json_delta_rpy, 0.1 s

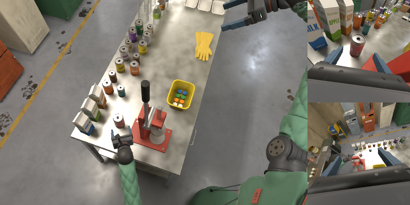R 510 -486 870, 82 15 -55, 11 -99 -10, 110. L 868 -209 145, 49 -75 -44, -84 -55 0, 90. Camera 550 170 1410, 14 -43 -89, -94 -33 2

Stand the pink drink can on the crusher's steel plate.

{"left": {"position": {"x": -0.6, "y": -0.4, "z": -0.8}, "rotation": {"roll": -0.3, "pitch": -0.1, "yaw": 0.2}}}
